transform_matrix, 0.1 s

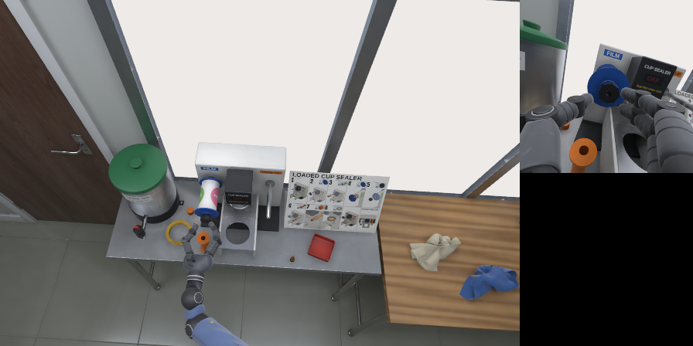R 791 -374 233, 100 -1 -2, -1 -98 21, 44, tips 0 -34 176, 15 34 178, -15 32 178. Base. Camera 289 -586 1550, 50 1 -86, 5 -100 3
matrix: 0.025 -0.009 1.000 0.791 0.207 -0.978 -0.014 -0.374 0.978 0.208 -0.023 0.233; gripper: 0.044; thumb: 0.000 -0.034 0.176; index: 0.015 0.034 0.178; middle: -0.015 0.032 0.178
base: 0.000 0.000 0.000

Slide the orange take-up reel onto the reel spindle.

matrix: 0.102 -0.062 0.993 0.766 0.144 -0.987 -0.076 -0.364 0.984 0.151 -0.092 0.211; gripper: 0.051; thumb: 0.000 -0.037 0.176; index: 0.015 0.036 0.178; middle: -0.015 0.036 0.178
